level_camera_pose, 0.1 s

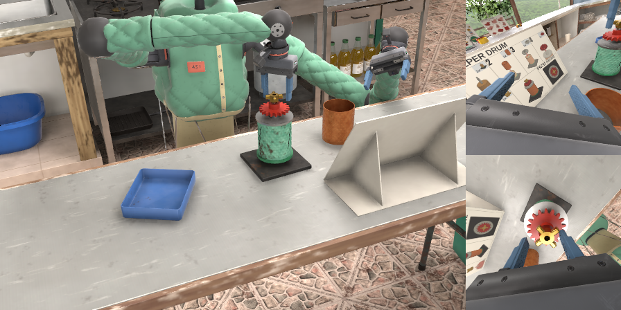R 96 684 1486, 0 100 0, -91 0 43, 61. L 432 694 1575, -34 30 -89, -79 43 44, 110. Camera 919, -3 51 86, 100 5 0
R524671622500600500409500543061 L608674644466530411421543544110

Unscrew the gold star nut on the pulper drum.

R522672621500600500416500555061 L608674644466530411421543545110
